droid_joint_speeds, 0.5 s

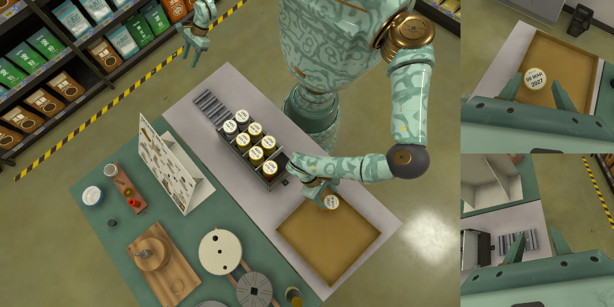R joints 34 86 -60 132 44 -58 -96, 410 -366 217, 64 0 -77, 1 -100 0, 50. L joints 85 47 -120 100 103 -115 22, 385 399 137, -15 62 -77, 97 22 0, 61. Torso joints 430. Base. Camera 656 395 1173, -11 -33 -94, -76 64 -13

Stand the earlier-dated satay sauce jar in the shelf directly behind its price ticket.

[0.00, 0.00, 0.00, 0.00, 0.00, 0.00, 0.00, 0.55, -0.03, 0.05, 0.01, -0.04, -0.03, 0.05, -0.04, 0.44, 0.000, 0.000, 0.000, 0.000]
